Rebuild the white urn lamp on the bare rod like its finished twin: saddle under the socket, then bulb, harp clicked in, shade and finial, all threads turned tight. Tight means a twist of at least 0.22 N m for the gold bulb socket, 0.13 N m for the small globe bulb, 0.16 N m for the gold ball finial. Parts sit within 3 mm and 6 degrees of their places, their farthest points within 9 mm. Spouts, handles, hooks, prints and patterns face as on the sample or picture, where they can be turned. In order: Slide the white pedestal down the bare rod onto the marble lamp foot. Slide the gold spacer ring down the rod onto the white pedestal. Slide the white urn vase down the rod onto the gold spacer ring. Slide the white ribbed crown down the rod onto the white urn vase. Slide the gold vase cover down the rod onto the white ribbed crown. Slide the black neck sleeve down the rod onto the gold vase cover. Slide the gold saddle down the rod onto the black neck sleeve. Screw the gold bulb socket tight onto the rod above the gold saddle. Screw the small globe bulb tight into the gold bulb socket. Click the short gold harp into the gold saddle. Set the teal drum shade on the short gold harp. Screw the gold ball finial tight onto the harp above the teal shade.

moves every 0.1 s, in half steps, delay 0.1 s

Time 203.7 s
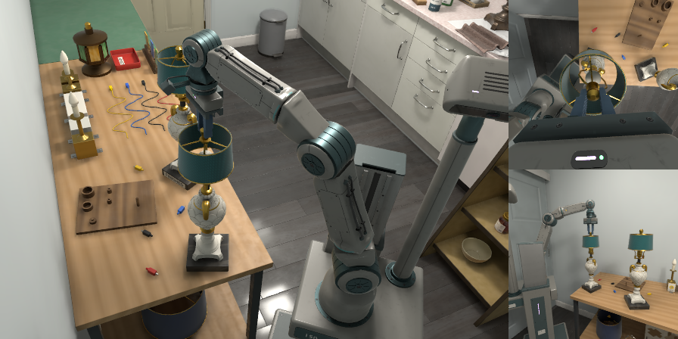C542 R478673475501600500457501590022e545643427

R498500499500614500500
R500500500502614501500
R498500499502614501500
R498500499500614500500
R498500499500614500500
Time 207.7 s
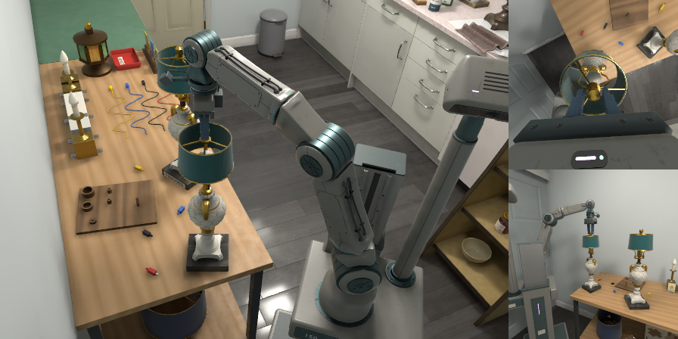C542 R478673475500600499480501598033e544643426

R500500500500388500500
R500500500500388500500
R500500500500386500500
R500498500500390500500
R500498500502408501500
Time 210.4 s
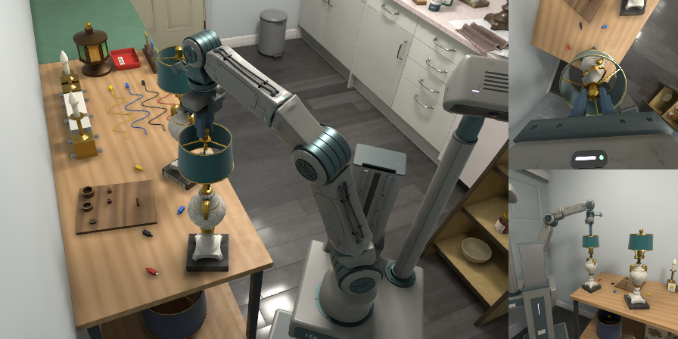C542 R478673475501600500564500577023e542643423

R497500500500614500500
R498500499502614501500
R500500500502614501500e482508481
R499500502502614501500
R499500502500614500500
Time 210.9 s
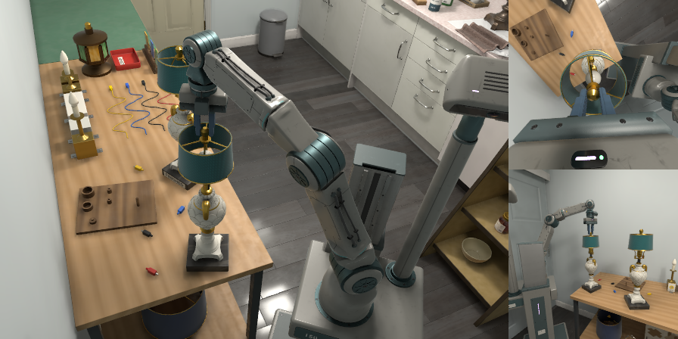C542 R478673475500600499597499474023e537646418

R499500502502614501500
R500500500502614501500
R500500500502612501500
R499500502500592500500e472516484
R499500502500566500500
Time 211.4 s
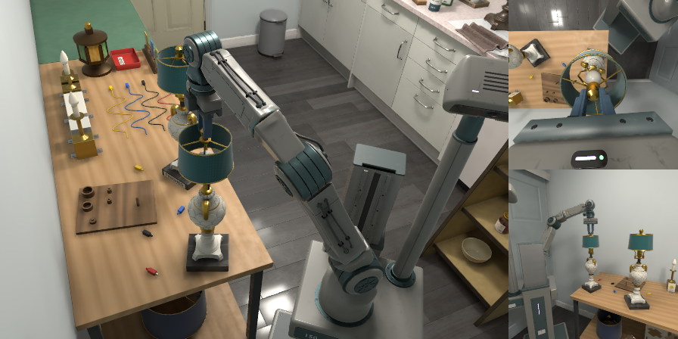C542 R478673475500600499529499404023e530649415

R500500500501534498500
R500500500
hold
R500500500500500500500
R500500500500500500511
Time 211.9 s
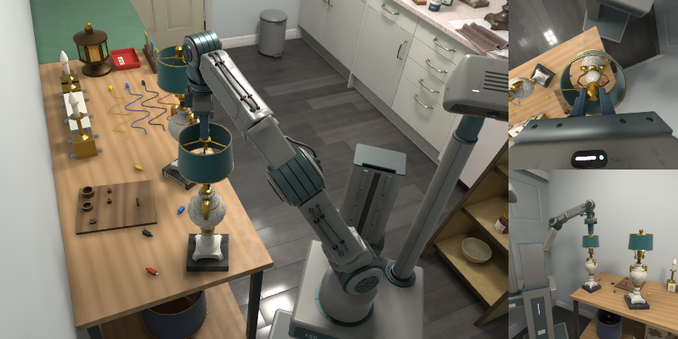C542 R478673475500600499508499400023e529650414

hold
hold
hold
R500500500500492500500
R500500500500456500500
R500500500500414500500
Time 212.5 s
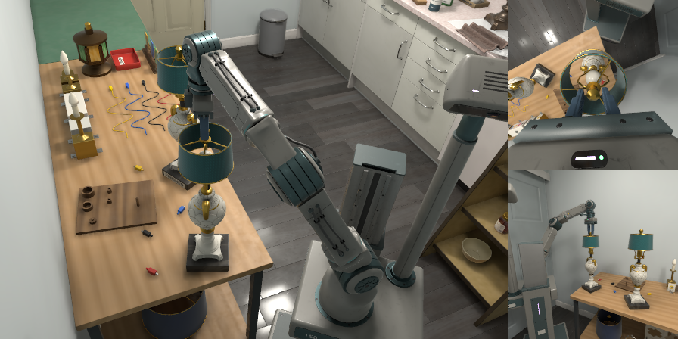C542 R478673475500600499510499400034e529650414

R501498498500392500500
R501498498500388500500
R500500500500388500500
R500500500500388500500
R502500501500390500500
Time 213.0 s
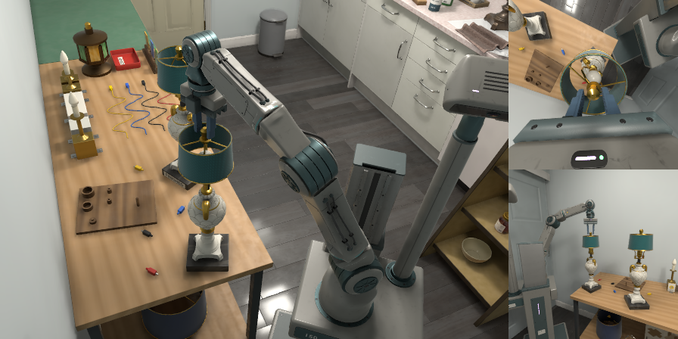C542 R478673475501600500584499446034e536646418

R500500500500388500500
R500500500500388500500
R500500500500388500500
R500500500500388500500
R500500500500388500500
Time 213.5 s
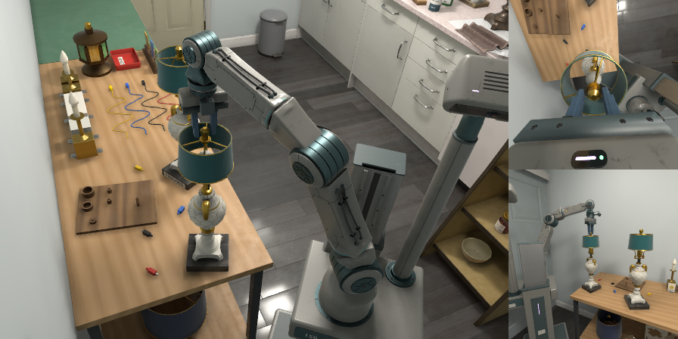C542 R478673475500600500590500543034e541643422

R500500500500390500500
R501498498498390499500
R502498501498388499500
R500500503500388500500
R502500501500388500500
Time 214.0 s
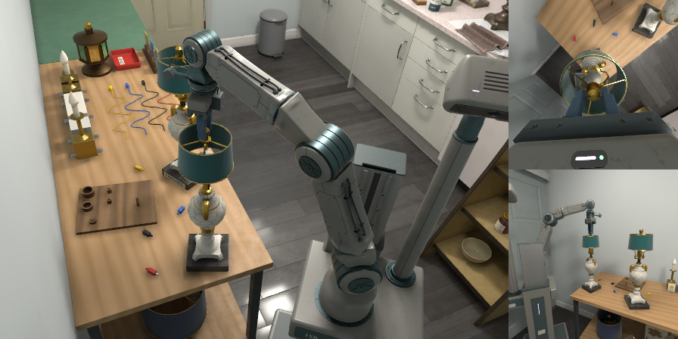C542 R478673475501600499512501599034e544643425

R501500498500388500500
R498500499500388500500
R499500502500388500500
R500500500500388500500
R500500500500392500500
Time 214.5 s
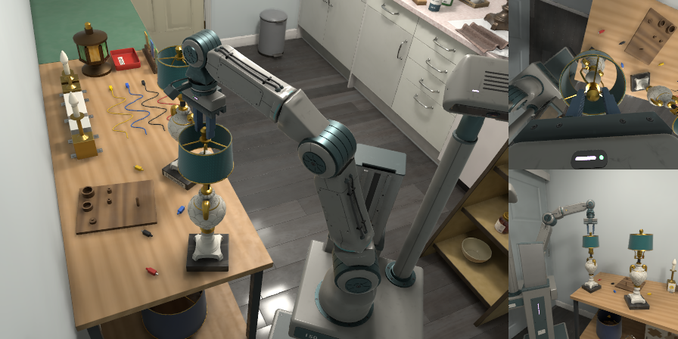C542 R478673475501600499422501562034e546642428

R500500500500410500500
R500500500500430500500
R500500500500456500500
R500500500500476500467
hold
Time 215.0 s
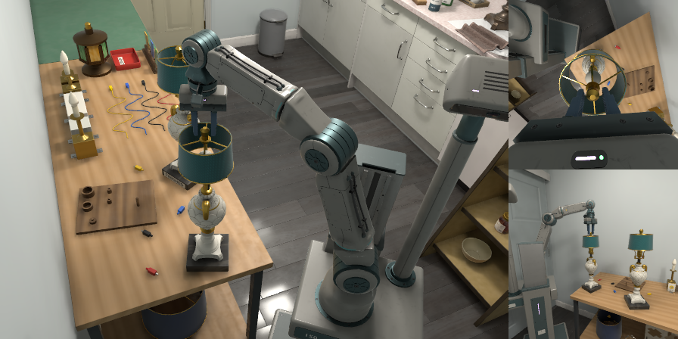C542 R478673475501600500400501494034e547642429

hold
R500500500500500500500
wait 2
R500500500500548500500
R500500500500598500500
R500500500500620500500
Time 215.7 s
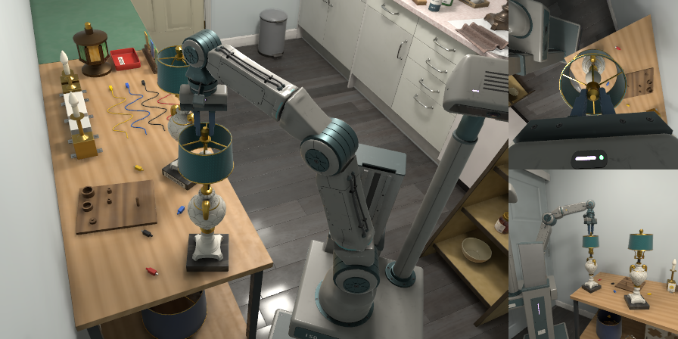C542 R478673475501600499400501502023e547642429

R498502499500620500500
R498502499500620500500
R498502499500620500500e491504486
R500502500500620500500
R498504499502620501500
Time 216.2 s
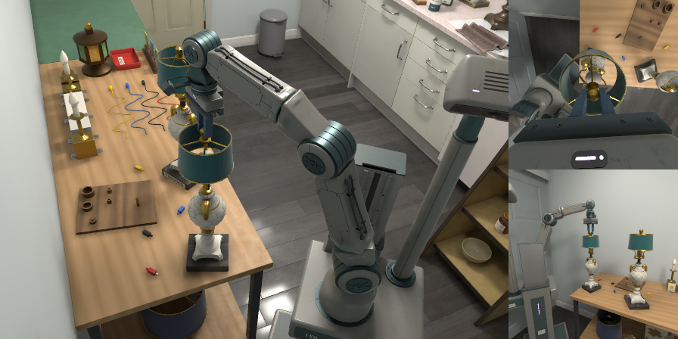C542 R478673475501600499455501589023e545642426

R498504499502620501500
R498504499500620500500
R497504500500620500500
R497504500500620500500
R497506500500620500500
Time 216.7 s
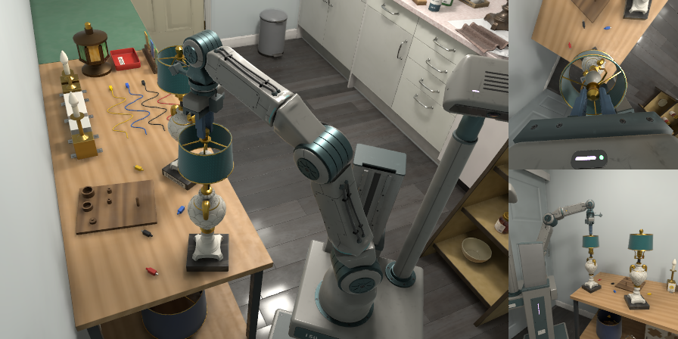C542 R478673475500600499567500574023e542643423

R498506499500620500500
R498506499500620500500e483508479
R497506500500622500500
R497508500500622500500
R499508502500616500500
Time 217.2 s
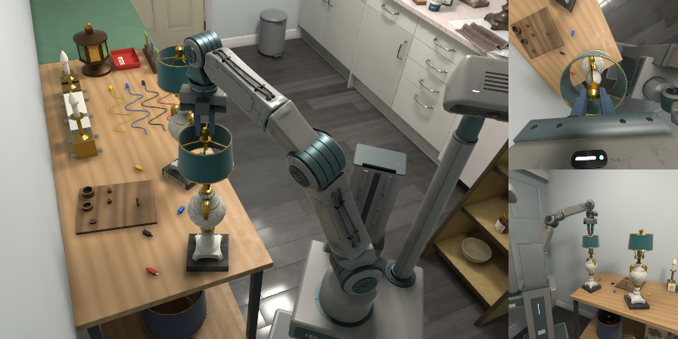C542 R478673475500600500599500486023e538645419

R499508502500600500500
R497508500500580500500
R499508502500560500500
R499508502500546500500
R499508502500534500500
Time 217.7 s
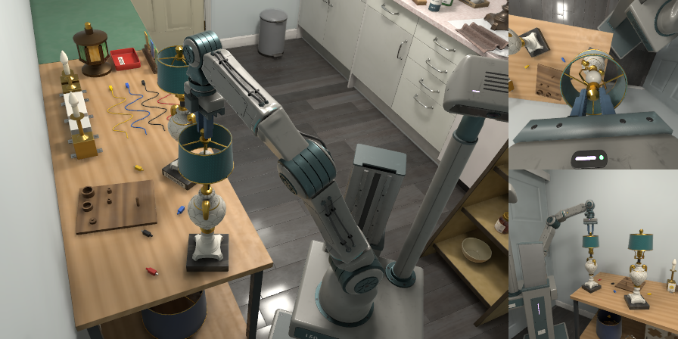C542 R478673475500600500557500418023e534647416

R499508502500526500500
R499508502500516500500
hold
hold
R499510502500502500500
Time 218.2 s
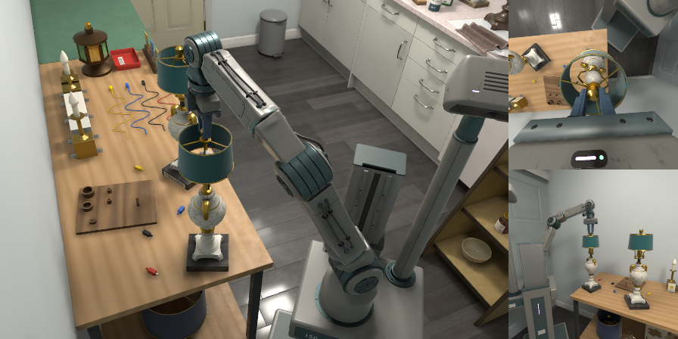C542 R478673475500600500540500408023e533648416

R499510502500506500500
R499510502500508500500
R499510502501508498500
R499510502501506498500
R499510502500506500500
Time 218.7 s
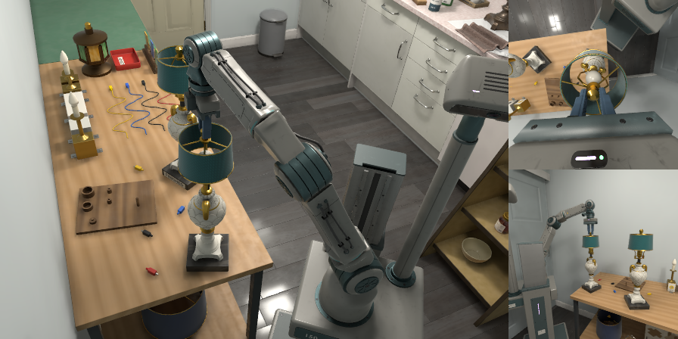C542 R478673475500600500536500407023e533648415

hold
R500510500498504499500
hold
hold
R499510502500504500500
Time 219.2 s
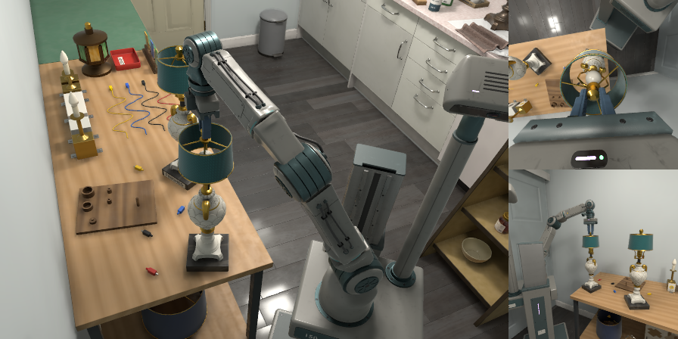C542 R478673475500600500534500406022e532648415

R498512499500506500500
R498512499500506500500
R499512502498506499500
R499512502500506497500
R500512500501506498500
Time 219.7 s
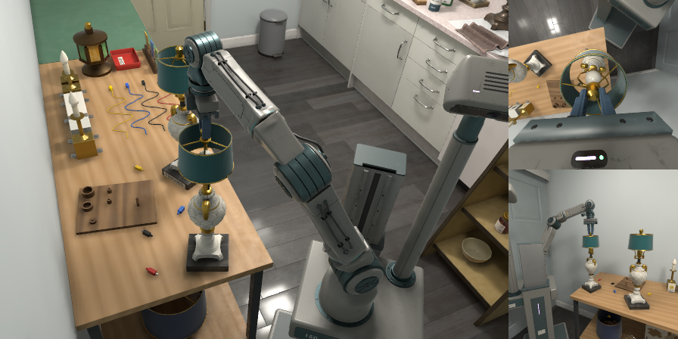C542 R478674475500600500529500404023e532648415

R498512499500506500500
hold
hold
R500512500498502499513
hold
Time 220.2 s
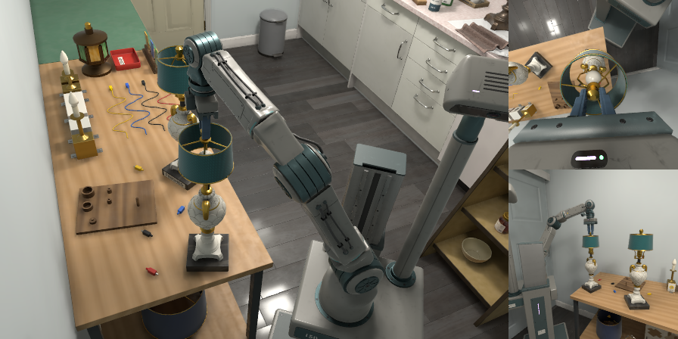C542 R478674475500600500527500404036e532648415

R497508500500500500500
hold
hold
hold
R500480500
R500462500502500501500
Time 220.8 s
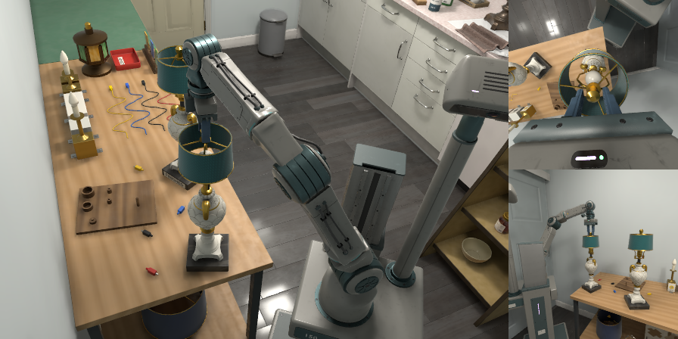C542 R478675475500600500527500404036e532648414

R499450502504500505500
R500446503507500513540e511494506
R507446508513500525540
R515450517517500533540
R529458525518500536536
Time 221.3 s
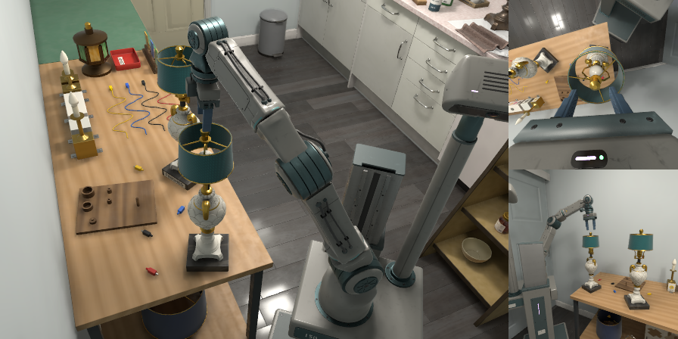C542 R478662476487599507526510404085e539645414

R539468535517500533500e593468473
R557482554513500525500e575476487
R572490570507500513500e557484511
R576494581
R570490579e522494547
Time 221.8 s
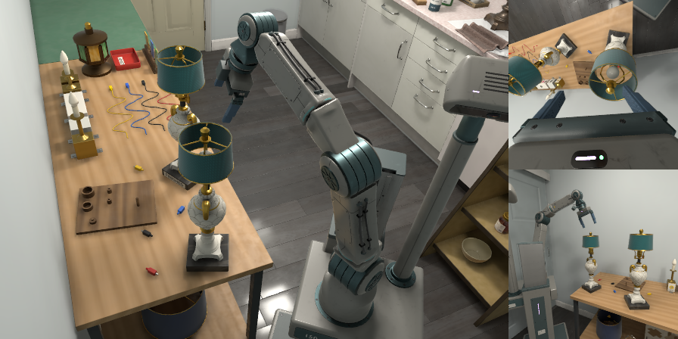C542 R490656487466592518522526406110e556639412

R555490560500500497500
R538496539
R518498519
R506500505
hold
